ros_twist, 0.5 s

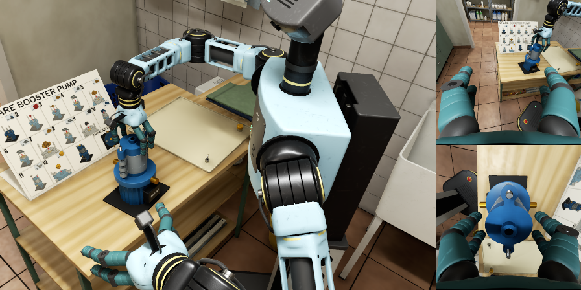R 456 -134 1005, 0 -1 -100, 90 -44 1, 85, tips 19 -50 131, 19 50 131, -19 50 131, -19 -50 131. L 339 335 1182, 59 -68 -43, -73 -68 8, 112, tips 19 66 131, 19 -66 131, -19 -66 131, -19 66 131. Base. Camera 220 686 1670, -1 -78 -62, -100 -4 8

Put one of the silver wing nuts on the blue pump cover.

right_twist: {linear: {x: -0.032, y: -0.067, z: 0.116}, angular: {x: 0.00, y: 0.00, z: -0.44}}
right_gripper: {position: 0.050}
right_thumb: {thumb_x: 0.000, thumb_y: 0.037, thumb_z: 0.001}
right_index: {index_x: 0.000, index_y: -0.038, index_z: 0.001}
right_middle: {middle_x: 0.000, middle_y: -0.040, middle_z: 0.001}
right_ring: {ring_x: 0.000, ring_y: 0.037, ring_z: 0.000}
left_twist: {linear: {x: 0.000, y: 0.001, z: 0.000}, angular: {x: 0.00, y: 0.00, z: 0.00}}
left_gripper: {position: 0.112}
left_thumb: {thumb_x: 0.000, thumb_y: 0.000, thumb_z: 0.000}
left_index: {index_x: 0.000, index_y: 0.000, index_z: 0.000}
left_middle: {middle_x: 0.000, middle_y: 0.000, middle_z: 0.000}
left_ring: {ring_x: 0.000, ring_y: 0.000, ring_z: 0.000}
cmd_vel: {linear: {x: 0.000, y: 0.000}, angular: {z: 0.000}}
